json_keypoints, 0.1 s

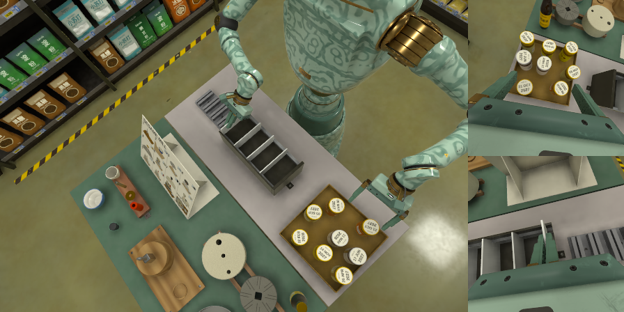R 467 -84 136, 64 1 -76, 1 -100 0, 3. L 358 488 237, 60 4 -80, 8 -100 1, 110. Base. Camera 656 395 1173, -11 -33 -94, -76 64 -13
{"right": {"points": [389.3, -84.9, 227.4, 466.5, -72.8, 135.6, 466.7, -95.6, 135.6]}, "left": {"points": [286.6, 483.1, 332.8, 363.6, 423.7, 237.1, 352.7, 553.3, 236.2]}, "base": [0.0, 0.0, 0.000]}

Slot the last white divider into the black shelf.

{"right": {"points": [390.1, -86.0, 213.0, 467.2, -75.0, 121.3, 467.4, -95.0, 121.2]}, "left": {"points": [287.2, 483.1, 332.6, 364.2, 423.7, 236.9, 353.3, 553.3, 236.0]}, "base": [0.2, 0.0, 0.000]}
